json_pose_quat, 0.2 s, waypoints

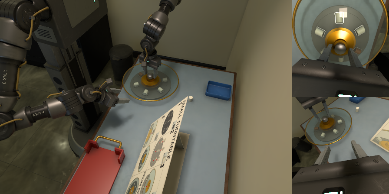R 358 -144 909, 39 70 -60, 88 -48 0, 68. L 402 93 867, 0 0 -100, -98 17 0, 52. Base. Camera 756 -706 1665, -29 59 -75, 91 41 -3
{"right": {"position": [0.358, -0.144, 0.909], "rotation": [0.227, -0.770, -0.455, -0.385], "gripper": 0.068}, "left": {"position": [0.402, 0.093, 0.867], "rotation": [0.000, -0.642, 0.766, 0.000], "gripper": 0.052}, "base": [0.000, 0.000, 0.000]}

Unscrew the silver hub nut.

{"left": {"position": [0.402, 0.093, 0.861], "rotation": [-0.001, -0.643, 0.766, -0.001]}}
